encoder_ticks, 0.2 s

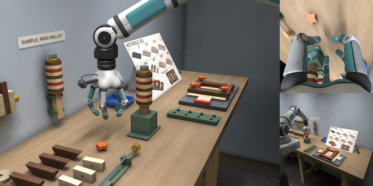R joints -29 64 56 0 60 101, 677 344 939, 0 0 -100, 31 -95 0, 60, tips 0 -38 147, 36 -12 147, 23 31 147, -22 31 147, -36 -12 146. Torso joints 777. Base. Camera 182 1109 1309, 42 -85 -32, -90 -44 -1
1717,2777,2688,2046,2725,3201,60,0,-38,147,36,-12,147,23,31,147,-22,31,147,-36,-12,146,777,0,0,2048

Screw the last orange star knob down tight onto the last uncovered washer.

1669,2829,2607,2049,2755,3049,60,0,-38,147,36,-12,147,23,31,146,-22,31,147,-37,-12,146,777,0,0,2048
